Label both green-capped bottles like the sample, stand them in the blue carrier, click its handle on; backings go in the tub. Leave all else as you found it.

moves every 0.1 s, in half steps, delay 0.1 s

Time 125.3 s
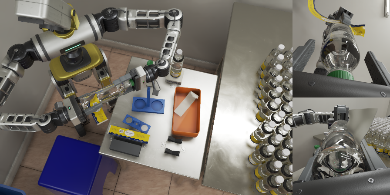C565 R456754369588497547545474415061e337768355 L470753378412500453500400500060e535761474

L498500500500500500460
L498498500500500500490
L498498500500500500490
L498498500500500500490
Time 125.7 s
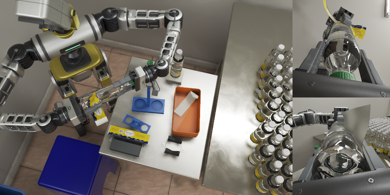C565 R456754369588496548545474415060e337769355 L470753378412500453500400500058e535761474

hold
hold
hold
hold
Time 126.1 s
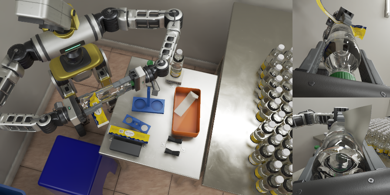C565 R455754369588496548545474415060e337769355 L470753378412500453500400500058e535761474

R500500502500500500512
hold
L500498500
hold
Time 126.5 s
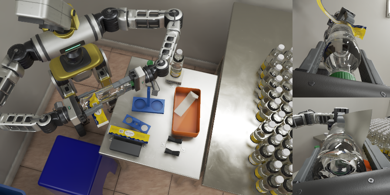C565 R456754369588496548545474415072e337769355 L470754378412501453499400499058e535760474

R500500500
hold
hold
hold
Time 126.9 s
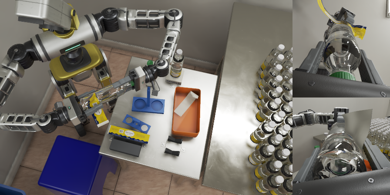C565 R456754369588496548545474415072e337769355 L470754378412501453499400499058e535760474

hold
hold
hold
R494500501496500501496
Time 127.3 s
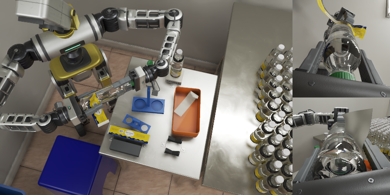C565 R456754369588496548545474415072e337769355 L470754378412501453499400499058e535760474

R490498500486502498494 L500496500501500504500
R492498499459502484500 L500496500512500510500e500494500
R498498500432502466500 L500496500525500516500
R500500500421500457500 L500498500531500520500
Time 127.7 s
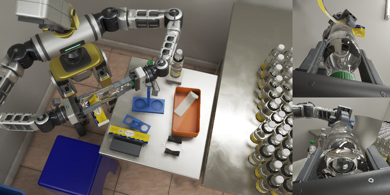C565 R454754369588499547539445426066e336769356 L470753378412501453505401489058e535759474

R500502500418500456500e506522499 L500500500533498519500
R500500502416502456500 L500498498533498519500
R501498504423502459500 L502496498531498520500
R499498504452500475500 L502496498518496513500
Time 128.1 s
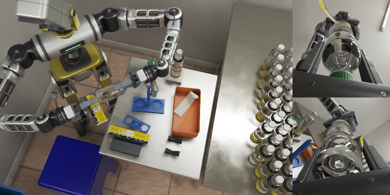C565 R454754369588498547513405472066e337775356 L470754378411502455516408465058e535758473

L503496495507494507500
R498502502496500499500
hold
hold
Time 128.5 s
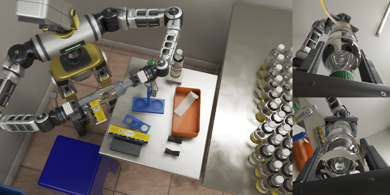C565 R454754369588499547509402480066e338776356 L470754377412502453518410462058e535757474

R500500500500500500488
hold
hold
hold
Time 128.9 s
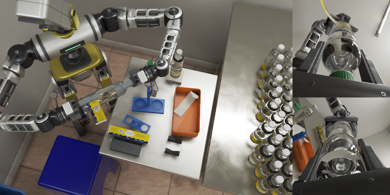C565 R454754369588499547509402480059e338776356 L470754377412502452519409462058e535758474

hold
R500500500500500500505
hold
hold
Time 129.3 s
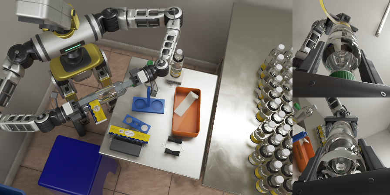C565 R454754369588499547509403480059e338776356 L470754377412502452519409462058e535758474

hold
hold
hold
R500500500500500500500
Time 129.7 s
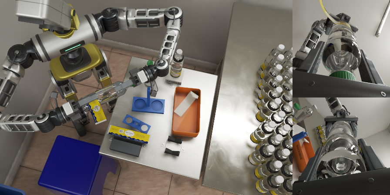C565 R454754369588499547509403480059e338776356 L470754377412502452519409462058e535758474

hold
hold
hold
hold
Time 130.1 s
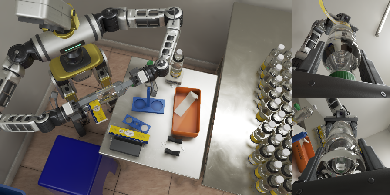C565 R454754369588499547510403479059e338776356 L470754377412502452519409462058e535758474

hold
hold
hold
hold
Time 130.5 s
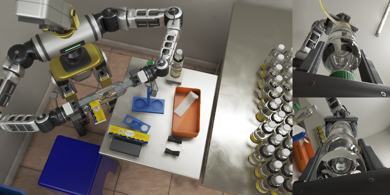C565 R454754369588499547510403479059e338776356 L470754377412502452519409462058e535758474

hold
hold
hold
hold
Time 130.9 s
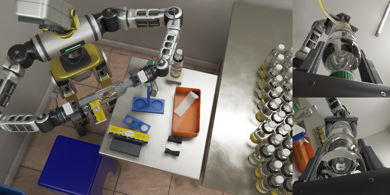C565 R454754369588499547510403479059e338776356 L470754377412502452519409462058e535758474

hold
hold
hold
hold
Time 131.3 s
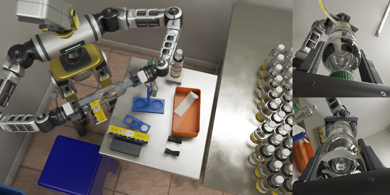C565 R454754369588499547510403479059e338776356 L470754377412502452519409462058e535758474

hold
hold
hold
hold
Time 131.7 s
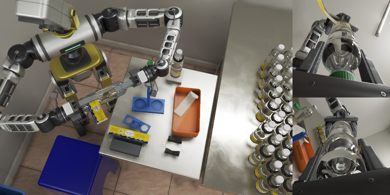C565 R454754369588499547510403479059e338776356 L470754377412502452519409462058e535758474

hold
hold
hold
hold
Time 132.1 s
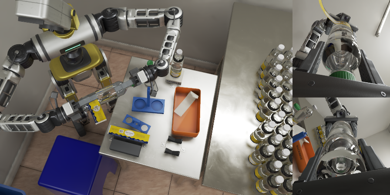C565 R454754369588499547510403479059e338776356 L470754377412502452519409462058e535758474

hold
hold
hold
hold
